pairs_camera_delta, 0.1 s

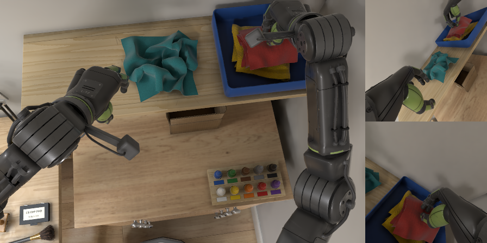R 195 -190 708, -2 21 98, -5 -98 21, 6, tips 15 37 124, 23 59 125, 6 58 124, -10 40 66, -21 39 59. L -135 -39 626, -2 18 98, -29 94 -17, 46, tips 15 -16 124, 24 -77 125, 6 -77 125, -10 -40 66, -22 -39 60. Base. Camera 1044, 1 -32 -95

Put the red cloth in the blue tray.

R: position x=-1 y=-3 z=+12 grip=+3 thumb thumb_x=+0 thumb_y=-3 thumb_z=+1 index index_x=+0 index_y=+1 index_z=+0 middle middle_x=+0 middle_y=+1 middle_z=+0 ring ring_x=+0 ring_y=+0 ring_z=+0 little little_x=+0 little_y=+0 little_z=+0 | L: position x=+0 y=+0 z=+0 grip=+1 thumb thumb_x=+0 thumb_y=+0 thumb_z=+0 ring ring_x=+0 ring_y=+0 ring_z=+0 little little_x=+0 little_y=+0 little_z=+0 | base forward=+0 left=+0 turn_left=+0.0
